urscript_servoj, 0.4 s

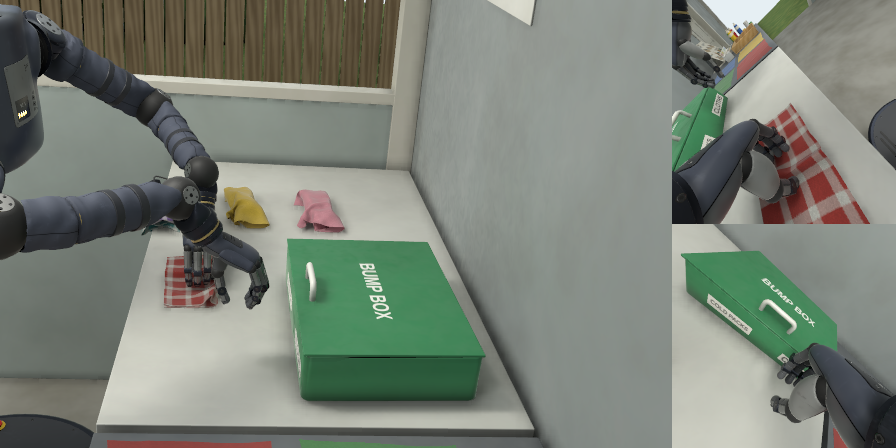R joints 56 55 -71 106 43 -59 47, 564 -232 118, 0 0 -100, 98 17 0, 26, tips 15 27 125, 21 67 126, 4 67 125, -12 67 122, -28 69 109. L joints 50 36 -80 98 72 -47 -27, 442 37 16, 0 1 -100, -14 99 1, 38, tips 15 -20 125, 21 -73 125, 4 -73 125, -13 -70 122, -27 -74 109. Torso joints 748. Base. Camera 684 -1540 832, 3 92 -39, 100 0 8
servoj([0.9837, 0.9563, -1.2383, 1.8486, 0.7591, -1.0236, 0.8147]) # right
rq_move(187) # right
set_thumb([0.015, 0.027, 0.125]) # right
set_index([0.021, 0.067, 0.126]) # right
set_middle([0.004, 0.067, 0.125]) # right
set_ring([-0.012, 0.067, 0.122]) # right
set_little([-0.028, 0.069, 0.109]) # right
servoj([0.8740, 0.6292, -1.3965, 1.7167, 1.2639, -0.8174, -0.4776]) # left
rq_move(153) # left
set_thumb([0.015, -0.020, 0.125]) # left
set_index([0.021, -0.073, 0.125]) # left
set_middle([0.004, -0.073, 0.125]) # left
set_ring([-0.013, -0.070, 0.122]) # left
set_little([-0.027, -0.074, 0.109]) # left
set_torso([0.748])
set_base([0.000, 0.000, 0.0000])

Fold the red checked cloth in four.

servoj([0.9840, 0.9559, -1.2384, 1.8477, 0.7595, -1.0237, 0.8142]) # right
rq_move(186) # right
set_ring([-0.012, 0.068, 0.122]) # right
servoj([0.8731, 0.6183, -1.3988, 1.7084, 1.2571, -0.8183, -0.4721]) # left
rq_move(187) # left
set_thumb([0.015, -0.027, 0.124]) # left
set_index([0.021, -0.067, 0.125]) # left
set_middle([0.004, -0.067, 0.125]) # left
set_ring([-0.013, -0.061, 0.122]) # left
set_little([-0.028, -0.065, 0.109]) # left
set_base([0.000, 0.000, -0.0002])
